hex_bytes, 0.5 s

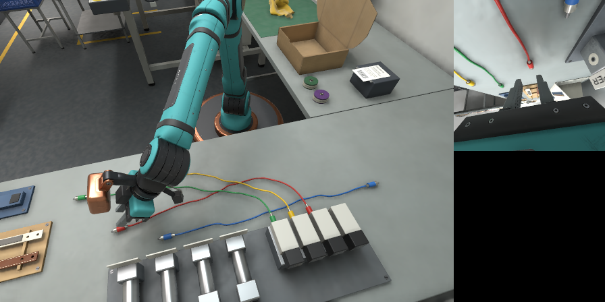R -280 564 225, -64 74 -21, 32 0 -95, 30. Camera 625, -2 80 60, 100 3 0

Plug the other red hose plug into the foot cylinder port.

8BC83C9BB7C78027CABB3
